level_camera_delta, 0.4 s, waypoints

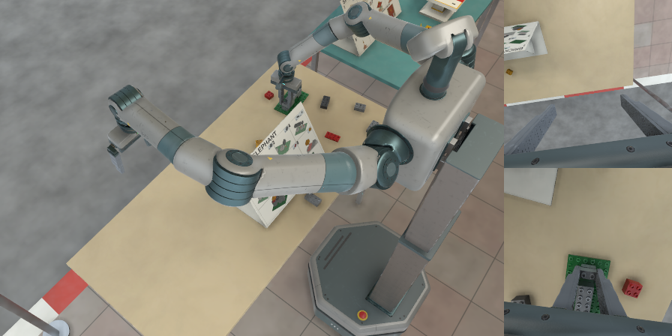R 84 1610 1386, 0 100 0, -85 0 53, 31. L -376 1083 762, -16 98 13, -63 0 -78, 128. Base. Camera 1658, -4 84 54, 100 4 0

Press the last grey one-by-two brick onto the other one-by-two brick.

R501507498500500500490 L500500500 B500500500
